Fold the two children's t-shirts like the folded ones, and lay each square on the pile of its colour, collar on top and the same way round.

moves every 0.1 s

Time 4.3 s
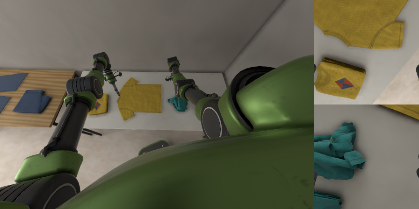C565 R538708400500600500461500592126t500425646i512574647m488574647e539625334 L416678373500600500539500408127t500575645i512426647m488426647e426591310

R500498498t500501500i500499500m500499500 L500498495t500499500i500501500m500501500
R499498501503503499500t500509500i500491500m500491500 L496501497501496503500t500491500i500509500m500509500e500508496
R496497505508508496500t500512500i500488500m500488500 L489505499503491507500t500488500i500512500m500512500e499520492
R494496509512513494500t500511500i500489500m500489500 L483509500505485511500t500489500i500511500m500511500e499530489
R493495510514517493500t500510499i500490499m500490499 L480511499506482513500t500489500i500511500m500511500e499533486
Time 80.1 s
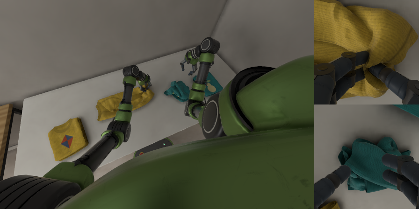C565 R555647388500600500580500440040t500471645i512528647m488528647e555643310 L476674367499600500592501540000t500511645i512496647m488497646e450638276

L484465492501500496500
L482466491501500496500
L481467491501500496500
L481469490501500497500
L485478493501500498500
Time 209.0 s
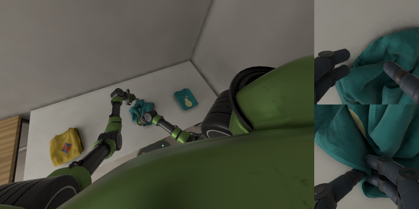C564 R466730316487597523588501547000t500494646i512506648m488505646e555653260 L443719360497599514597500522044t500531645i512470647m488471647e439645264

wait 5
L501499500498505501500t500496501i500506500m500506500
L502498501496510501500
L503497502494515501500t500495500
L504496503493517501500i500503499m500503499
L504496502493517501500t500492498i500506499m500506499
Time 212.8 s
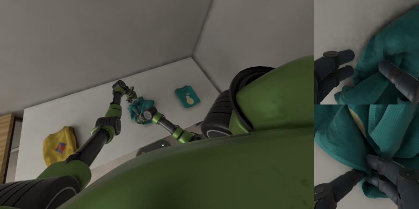C564 R466716316487597523588501547000t500494646i512506648m488505646e556653258 L445718361497600500599503485032t500525645i512476646m488476646e438634282

L502508498
L502508498
L502508498
L502508499
L501506499
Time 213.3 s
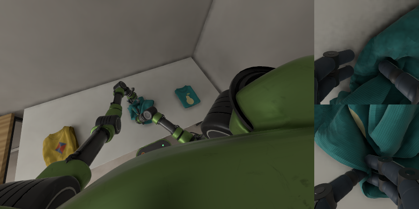C564 R466716316487597523588501547000t500494646i512506648m488505646e556653258 L446721361497600500599503485032t500525645i512476646m488476646e438633283

hold
hold
L500501498
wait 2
L502501498t500496500i500505500m500504500
L504501498
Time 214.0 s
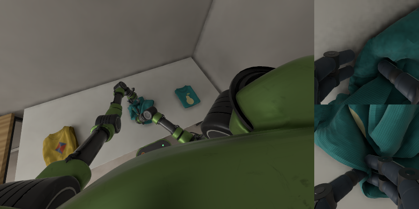C564 R466716316487597523588501547000t500494646i512506648m488505646e556653258 L446722361497600501599503485028t500522645i512478646m488478646e438632284

L505501498t500496500m500504500
L505501498t500496500i500505500m500504500
L504501497t500496500i500505500m500504500
L504501497t500497501m500504500
L504501497t500497501i500505500m500505500
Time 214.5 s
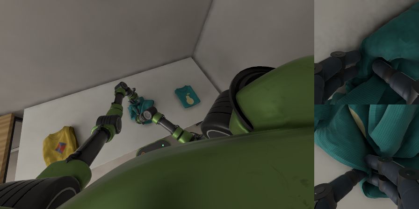C564 R466716316487597523588501547000t500494646i512506648m488505646e556653258 L448722361497600501599503485015t500516645i512485646m488483646e439632284

L505501498t500497501i500505500
L505501498t500496500i500505500m500505500
L505501498t500496500i500505500m500505500
L504501497t500497501i500505500m500505500
L504501497t500497501i500505500m500505500
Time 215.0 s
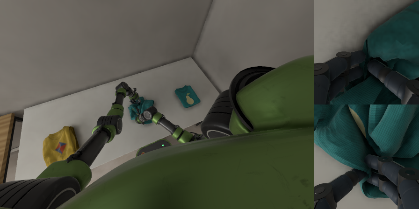C564 R466716316487597523588501547000t500494646i512506648m488505646e556653258 L450722361497600501599503485003t500509645i512491647m488489647e440633283

Lt500497501i500505500m500505500
L502501498t500496501i500506500m500505500
Lt500496500i500507499m500506499
Lt500499500i500508499m500507499
Lt500500499i500504498m500508499
hold
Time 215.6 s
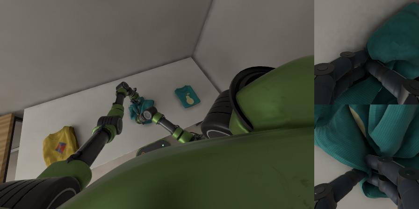C564 R466716316487597523588501547000t500494646i512506648m488505646e556653259 L450722361497600501599503485000t500508646i512493649m488492648e440633283

Lt500493497i500508496m500506497
Lt500483492i500516493m500512493
Lt500474486i500523489m500519489
Lt500473484i500524487m500521488
hold
Lm500518490
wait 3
L498495498500498499500
L496489499500496498500
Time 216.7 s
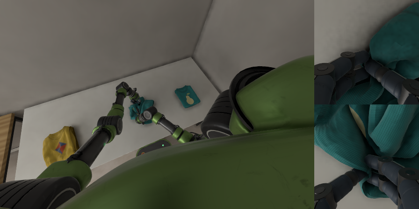C564 R466716316487597523588501547000t500494646i512506648m488505646e556653258 L450722361497600501599503485000t500506645i512494648m488497646e440633283

L494484499500495498500
L493482500500494498500
L491482501500494498500
L490483501500493499500
L488484502500492499500
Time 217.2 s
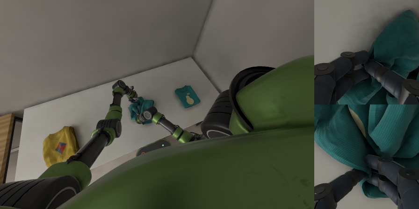C564 R466716316487597523588501547000t500494646i512506648m488505646e556653258 L447715361500600500600500494000t500506645i512494648m488498645e438636279

L488484502500492500500
L487484503500492500500
L487484503500492500500
L487485503500491500500
L487485503500491500500
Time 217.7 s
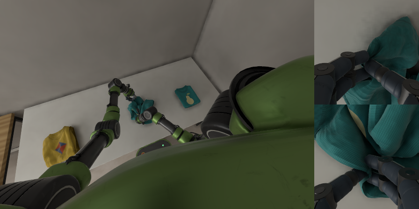C564 R466716316487597523588501547000t500494646i512506648m488505646e557653258 L443709362500600500600500504000t500506645i512494648m488498645e437637277

L487485503500491500500
L488485503500492500500
L492489502
hold
hold
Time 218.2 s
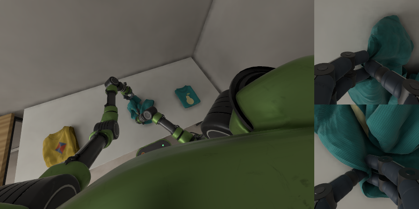C564 R466716316487597523588501547000t500494646i512506648m488505646e557653258 L439705364500600500599500514000t500506645i512494648m488498645e435637277

hold
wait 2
R499497499 L499497499500499500500
R495487498498501499500 L494489501500497500500
R489474496496502498500 L488480503500495500500
R484464495494503497500 L484473504500494500500
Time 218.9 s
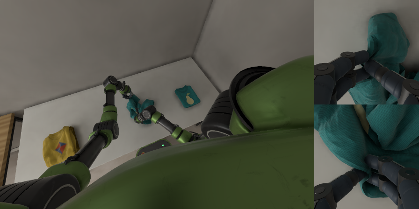C564 R464711315489597520589501546000t500494646i512506648m488505646e555653259 L436701365500600500599500517000t500506645i512494648m488498645e434637277

R481460494494503496500 L482469505500493500500
R481459494493504496500 L481468505500493500500
R480458494493504496500 L481467505500492500500
R481458494493504497500 L481467505500492500500
R481458494494503497500 L482467505500492500500
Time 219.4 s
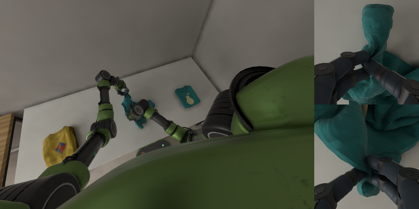C564 R457695313494599512591500541000t500494646i512506648m488505646e548654265 L429689367500600500596500527000t500506645i512494648m488498645e432636277

R480458493495503497500 L481467503500494500500
R479459492496502497500 L480468501500495501500
R478460491496501498500 L479468499
R478461491 L479468498500497500500
R478461491497500499500 L478467498500497500500
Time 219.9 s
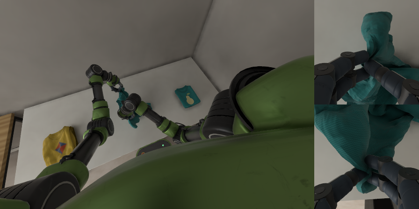C564 R449680310497600507592500539000t500494646i512506648m488505646e538653272 L421676367500600500595500533000t500506645i512494648m488498645e429634279

R478461491 L478467498
R477460491498500499500 L478467497500498500500
R477461491498500499500 L478468497500498500500
R481467492498500499500 L479468497500497500500
R488478494 L480469497
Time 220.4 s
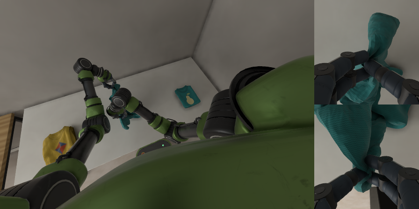C564 R440665307499600504592500539000t500494646i512506648m488505646e526651277 L412664367500600501593500536000t500506645i512494648m488498645e424632281

R495489497499500500500 L486478497
L493486499
L498494499
hold
hold
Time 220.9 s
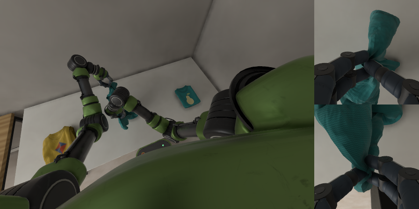C564 R439664306499600503592500539000t500494646i512506648m488505646e523650278 L409660366500600500593500537000t500506645i512494648m488498645e422630283

hold
hold
hold
R501498499 L501497499
R501493499e500493501 L501492499e500492501
R501485499e500485501 L501484499e500484501
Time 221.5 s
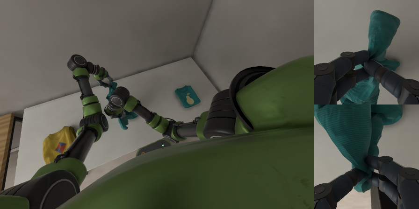C564 R439664306499600503592500539000t500494646i512506648m488505646e523650278 L409659366500600500593500537000t500506645i512494648m488498645e422630283

R501476499e499477501 L501476499e500475502
R501468499e498472502 L501469499e499471502
R501465499e497470502 L501465499e499469503
R501466499e497470502 L501466499e499469503
R501469499e498471501 L501469499e499469502
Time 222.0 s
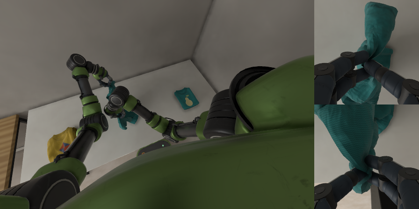C564 R439662306499600503592500539000t500494646i512506648m488505646e523650278 L409658366500600500593500537000t500506645i512494648m488498645e422629283

R501471499e499471501 L501471499e500470502
R501472499e500471501 L501471499e500470501
R501471499e499471501 L501470499e500470502
R502472499e500471501 L502471499e500470502
R501470499e499471501 L502470499e500470502
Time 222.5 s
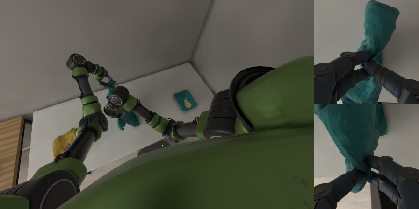C564 R439662306499600503592500539000t500494646i512506648m488505646e523649278 L409658366500600500593500537000t500506645i512494648m488498645e422628283

R501471499e499471501 L501471499e500470502
R501471499e499471501 L501471499e500470501
R501475499e501472500 L501475499e500471501
R501481499e503476499 L501481499e500475500
hold
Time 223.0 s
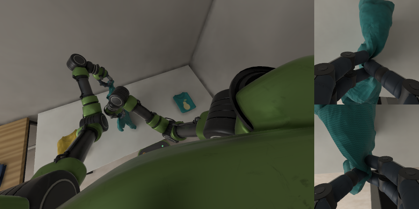C564 R439663306499600503592500539000t500494646i512506648m488505646e523650278 L409659366500600500593500537000t500506645i512494648m488498645e422630283

hold
hold
hold
hold
hold
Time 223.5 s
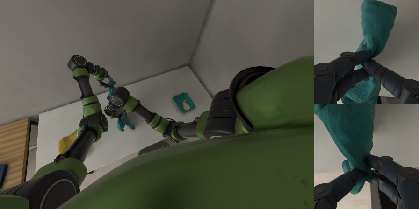C564 R439664306499600503592500539000t500494646i512506648m488505646e523650278 L409660366500600500593500537000t500506645i512494648m488498645e422630282

hold
hold
hold
hold
hold
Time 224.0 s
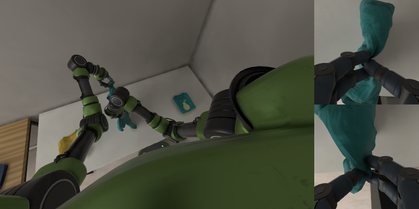C564 R439664306499600503592500539000t500494646i512506648m488505646e523650278 L409660366500600500593500537000t500506645i512494648m488498645e422630282

hold
hold
hold
hold
hold
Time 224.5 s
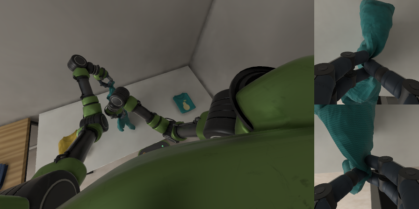C564 R439664306499600503592500539000t500494646i512506648m488505646e523650278 L409660366500600500593500537000t500506645i512494648m488498645e422630282

hold
hold
hold
hold
hold
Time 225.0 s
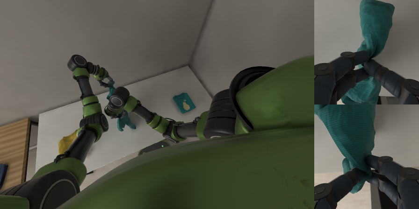C564 R439664306499600503592500539000t500494646i512506648m488505646e523650278 L409660366500600500593500537000t500506645i512494648m488498645e422630282

hold
hold
hold
hold
hold
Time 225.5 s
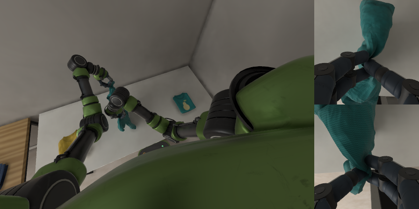C564 R439664306499600503592500539000t500494646i512506648m488505646e523650278 L409660366500600500593500537000t500506645i512494648m488498645e422630282

hold
hold
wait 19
R510498492 L511497492
R518496485499500500500 L520496486500499500500
R526494478 L529495480
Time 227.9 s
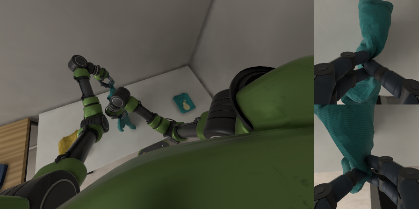C565 R441663305499600503592500539000t500494646i512506648m488505646e525651277 L411659365500600500593500537000t500506645i512494648m488498645e424631281

R529493475 L532494478
R530493475498500499500 L534494477
R530494475 L533495477
R529494476498500499500 L532495477
R527494477 L530496479499499500500
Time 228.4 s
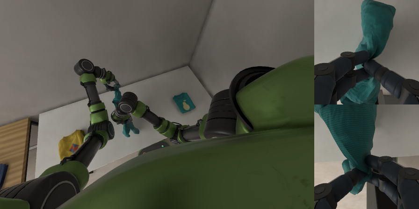C564 R452661296499600501592500539000t500494646i512506648m488505646e534653272 L423657357500600500593500537000t500506645i512494648m488498645e429638274

R520495483 L522497484
hold
L505498496500500500500
hold
R500500499
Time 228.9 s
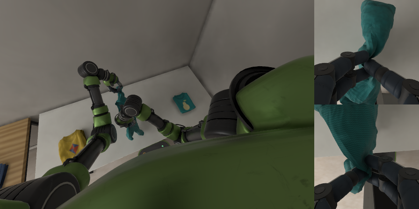C564 R457660292499600501592500539000t500494646i512506648m488505646e538654270 L429657353500600500593500538000t500506645i512494648m488498645e432640272

hold
hold
L501499498
B501504500
B503513500
